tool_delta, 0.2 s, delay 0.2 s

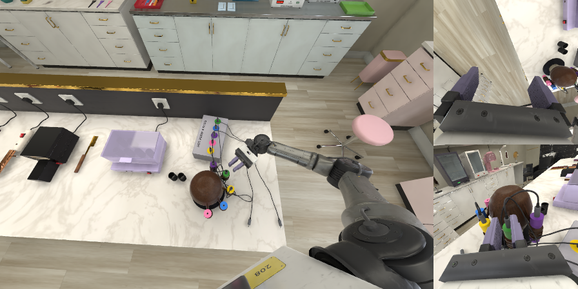R 73 622 196, -79 6 -61, -61 1 79, 20. L -484 341 -142, 0 100 0, 63 0 78, 94. Base. Head -26 64. Camera 821, 0 90 44, 100 0 0

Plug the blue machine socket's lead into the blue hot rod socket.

R495466421474484530500 L500500500 B500500500
